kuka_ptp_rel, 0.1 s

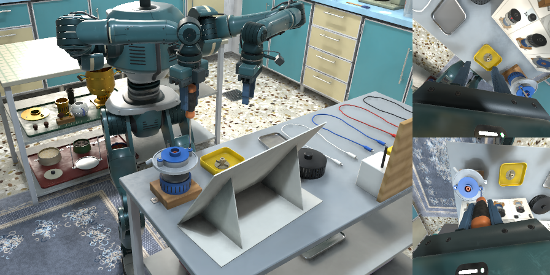R joints 114 13 -97 84 -67 91 43, 455 -5 299, 0 0 -100, -44 90 0, 29. L joints 116 56 -104 117 -73 90 -76, 391 224 252, 0 -1 -100, 70 -72 1, 47. Torso joints 397. Base. Camera 1437 -393 822, -78 35 -51, 40 92 2

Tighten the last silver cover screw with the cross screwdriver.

R: PTP_REL {A1 -0.78, A2 0.28, A3 1.09, A4 0.15, A5 -0.82, A6 0.76, A7 -12.38}
R: GRIP(0.0)
